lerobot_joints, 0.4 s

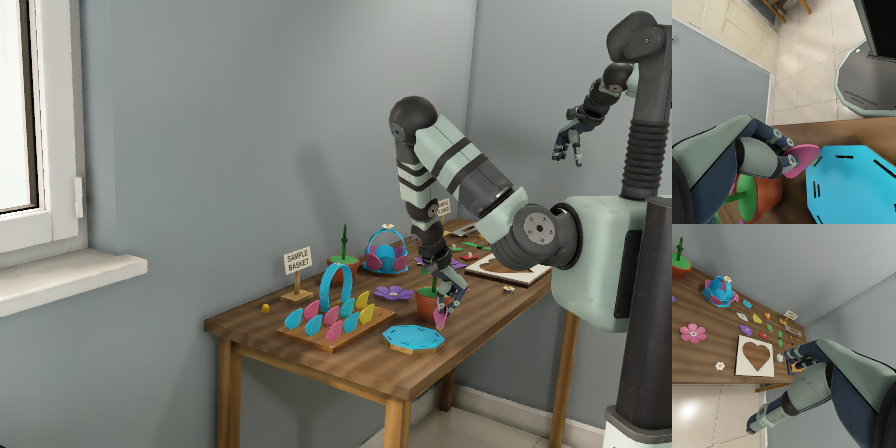R joints 153 25 55 88 68 -24 -30, 535 -172 391, 0 0 -100, 100 0 0, 81, tips 13 -10 103, 18 89 104, 3 90 105, -11 90 102. L joints 146 34 2 131 1 -12 -113, 371 210 77, 17 17 -97, 1 99 17, 0, tips 12 -33 104, 20 -44 106, 5 -45 105, -9 -36 47. Torso joints 696. Base. Camera -1032 910 653, 93 -29 -24, -28 -96 5
{"right_j1.pos": 152.6, "right_j2.pos": 25.5, "right_j3.pos": 55.2, "right_j4.pos": 88.1, "right_j5.pos": 67.6, "right_j6.pos": -23.6, "right_j7.pos": -29.7, "right_grip.pos": 100, "right_thumb_x.pos": 12.5, "right_thumb_y.pos": -10.3, "right_thumb_z.pos": 103.3, "right_index_x.pos": 17.8, "right_index_y.pos": 89.0, "right_index_z.pos": 104.3, "right_middle_x.pos": 3.3, "right_middle_y.pos": 89.6, "right_middle_z.pos": 105.3, "right_ring_x.pos": -10.6, "right_ring_y.pos": 89.9, "right_ring_z.pos": 102.2, "left_j1.pos": 146.4, "left_j2.pos": 34.1, "left_j3.pos": 1.8, "left_j4.pos": 131.4, "left_j5.pos": 0.5, "left_j6.pos": -12.2, "left_j7.pos": -113.3, "left_grip.pos": 0, "left_thumb_x.pos": 12.4, "left_thumb_y.pos": -33.4, "left_thumb_z.pos": 104.2, "left_index_x.pos": 20.2, "left_index_y.pos": -43.7, "left_index_z.pos": 105.8, "left_middle_x.pos": 4.8, "left_middle_y.pos": -44.6, "left_middle_z.pos": 105.2, "left_ring_x.pos": -8.7, "left_ring_y.pos": -35.6, "left_ring_z.pos": 47.4, "t1.pos": 695.5, "forward.pos": 0.0, "left.pos": 0.0, "turn_left.pos": 0.0}

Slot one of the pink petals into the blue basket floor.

{"right_j1.pos": 152.5, "right_j2.pos": 25.4, "right_j3.pos": 55.2, "right_j4.pos": 88.1, "right_j5.pos": 67.5, "right_j6.pos": -23.6, "right_j7.pos": -29.7, "right_grip.pos": 100, "right_thumb_x.pos": 12.5, "right_thumb_y.pos": -10.3, "right_thumb_z.pos": 103.3, "right_index_x.pos": 17.8, "right_index_y.pos": 89.0, "right_index_z.pos": 104.3, "right_middle_x.pos": 3.3, "right_middle_y.pos": 89.6, "right_middle_z.pos": 105.3, "right_ring_x.pos": -10.6, "right_ring_y.pos": 89.9, "right_ring_z.pos": 102.2, "left_j1.pos": 144.6, "left_j2.pos": 36.4, "left_j3.pos": 1.2, "left_j4.pos": 130.3, "left_j5.pos": -1.1, "left_j6.pos": -11.1, "left_j7.pos": -114.1, "left_grip.pos": 0, "left_thumb_x.pos": 14.1, "left_thumb_y.pos": -47.9, "left_thumb_z.pos": 99.1, "left_index_x.pos": 18.0, "left_index_y.pos": -35.8, "left_index_z.pos": 102.7, "left_middle_x.pos": 4.3, "left_middle_y.pos": -38.7, "left_middle_z.pos": 102.1, "left_ring_x.pos": -8.7, "left_ring_y.pos": -35.3, "left_ring_z.pos": 48.1, "t1.pos": 695.5, "forward.pos": -0.1, "left.pos": 0.0, "turn_left.pos": 0.0}
